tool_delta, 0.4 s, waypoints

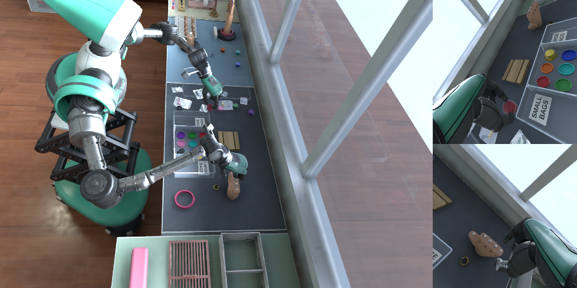R 182 901 588, 0 100 1, 97 0 25, 20, tips 15 22 124, 15 71 125, 6 43 74, -10 40 66, -22 39 60. L 110 965 986, 1 100 0, -81 1 59, 14, tips 15 -26 124, 15 -66 126, 7 -45 63, -10 -43 55, -22 -42 51. Base. Camera 1827, 11 78 62, 99 -14 0

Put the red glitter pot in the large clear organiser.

R500500500500500500501t500500500i500499500m500501499r500500499l500500500 L578457527500500498486t501487497i501510497m500500501r500500500l501500501 B500500500
